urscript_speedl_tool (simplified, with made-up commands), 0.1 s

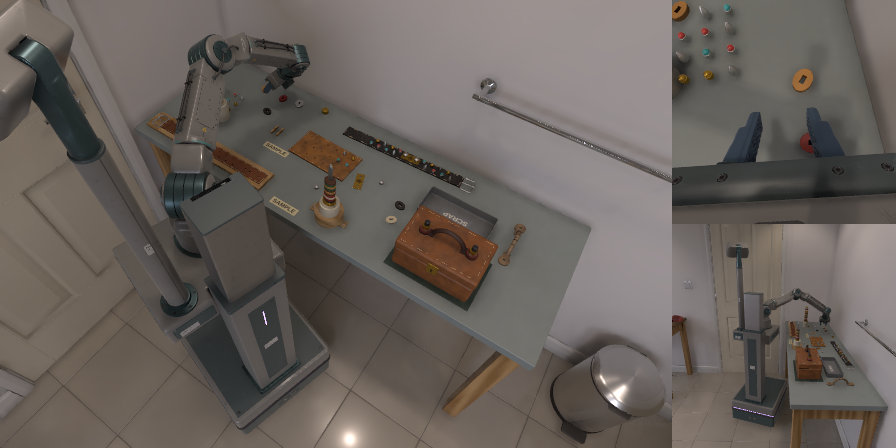R -203 1047 1332, -48 80 37, 62 1 78, 45. Base. Camera 1118, 3 82 57, 100 -3 0

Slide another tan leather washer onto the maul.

speedl(in_tool([0.067, 0.046, 0.095, -0.25, 0.01, 0.32]), a=5)
rq_move(150)
set_base([0.000, 0.000, 0.00])
